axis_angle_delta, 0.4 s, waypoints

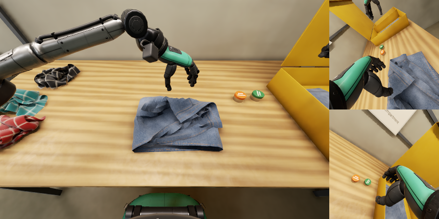R 447 -453 1107, 20 -4 -98, 96 -18 20, 60, tips 15 10 125, 21 84 126, 4 84 126, -12 84 122, -28 87 109. L 477 -57 1007, 2 -11 -99, -21 97 -11, 65, tips 15 -7 125, 21 -87 125, 4 -87 126, -13 -87 122, -27 -90 109. Base. Head 0 42. Camera 145 -1 1272, 64 0 -77, 0 -100 0

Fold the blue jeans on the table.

right position: 0.0 0.0 0.0; rotation: -0.96 0.02 -0.29 0.1; gripper: 6.0; thumb: 0.0 0.0 0.0; index: 0.0 0.0 0.0; middle: 0.0 0.0 0.0; ring: 0.0 0.0 0.0; little: 0.0 0.0 0.0
left position: -0.6 14.4 -0.5; rotation: -0.61 -0.11 -0.78 9.4; gripper: 6.9; thumb: 0.0 0.1 0.0; index: 0.0 -0.2 0.0; middle: 0.0 -0.2 0.0; ring: 0.0 -0.3 0.0; little: 0.0 -0.1 0.0
base: 0.0 0.0 0.0
